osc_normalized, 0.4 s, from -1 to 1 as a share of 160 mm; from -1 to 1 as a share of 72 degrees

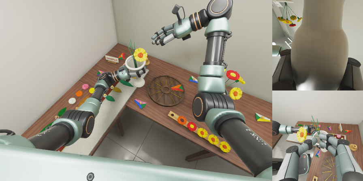R 610 -18 476, 4 82 -58, 98 -14 -12, 3, tips 0 -9 142, 12 11 144, -12 11 144. L 637 31 302, 37 -88 29, 92 40 2, 43, tips 0 35 143, 12 -22 143, -12 -29 145. Base. Camera 125 8 823, 54 6 -84, 12 -99 0

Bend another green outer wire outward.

[-0.117, 0.060, 0.025, 0.112, -0.072, 0.155, 0.76, 0.000, -0.053, 0.025, 0.000, 0.029, 0.018, 0.000, 0.032, 0.018, -0.245, -0.107, 0.084, -0.025, 0.005, -0.165, 0.56, 0.000, 0.000, 0.000, 0.000, 0.000, 0.000, 0.000, 0.000, 0.000, 0.000, 0.000, 0.000]
